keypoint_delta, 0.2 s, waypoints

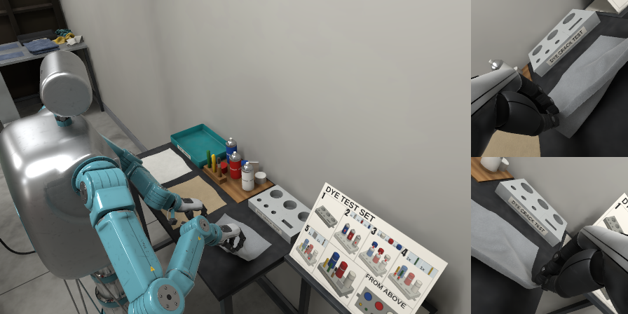R -52 927 798, 10 99 7, 80 -12 59, 0, tips 9 46 123, 21 44 123, 4 58 124. L -183 949 939, 6 100 5, -80 8 -59, 0, tips 15 -51 122, 21 -64 125, 4 -64 124. Base. Camera 1038, -2 57 82, 100 4 0

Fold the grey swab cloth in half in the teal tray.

R508490503504501504504499504t510529484i497482490m501493496 L508480508504501504504499504t501496499i500504499m500500500
